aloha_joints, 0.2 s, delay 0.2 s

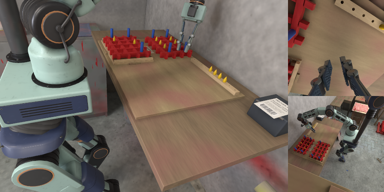R joints -20 53 3 57 -9 89 -18, 561 172 977, -26 -23 -94, 66 -75 0, 24. Torso joints 362. Base. Camera 64 -506 1273, 35 73 -59, 93 -36 10
[-0.351, 0.919, 0.044, 1.003, -0.149, 1.552, -0.313, 0.17, 0.362, 0.000, 0.000, 0.000]

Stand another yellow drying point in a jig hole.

[-0.272, 0.888, 0.084, 1.067, -0.219, 1.390, -0.603, 0.17, 0.362, 0.000, 0.000, 0.000]
